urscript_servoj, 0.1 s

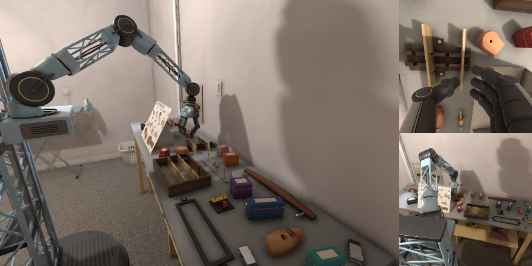R joints -19 54 -26 88 28 52 168, 773 29 99, -13 1 -99, -99 10 13, 22, tips 0 -24 176, 30 21 178, 0 21 178, -30 22 178. Torso joints 596. Camera 251 -1014 463, 48 83 -30, 86 -51 -2
servoj([-0.3348, 0.9468, -0.4538, 1.5419, 0.4859, 0.8993, 2.9320])
rq_move(218)
set_thumb([0.000, -0.024, 0.176])
set_index([0.030, 0.021, 0.178])
set_middle([0.000, 0.021, 0.178])
set_ring([-0.030, 0.022, 0.178])
set_torso([0.596])

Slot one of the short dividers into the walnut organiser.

servoj([-0.3461, 0.9675, -0.4732, 1.5347, 0.5156, 0.8996, 2.9221])
set_thumb([0.000, -0.024, 0.175])
set_middle([0.000, 0.022, 0.178])
set_torso([0.597])
